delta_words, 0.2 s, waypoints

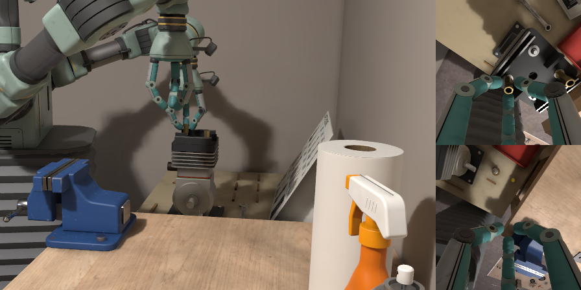R -95 145 1118, 0 100 0, -10 0 -100, 16, tips 0 -16 147, 14 9 147, -14 8 146. L -80 239 1403, 1 100 0, 89 -1 -45, 21, tips 0 18 146, 16 -9 147, -16 -9 146. Base. Camera 494, 1 21 98, 100 -3 0

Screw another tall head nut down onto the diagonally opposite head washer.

R right 0 close 1t500500500i500500500m500500500 L left 1 ccw 36 open 1t500500500i499500500m499499500 B500500500
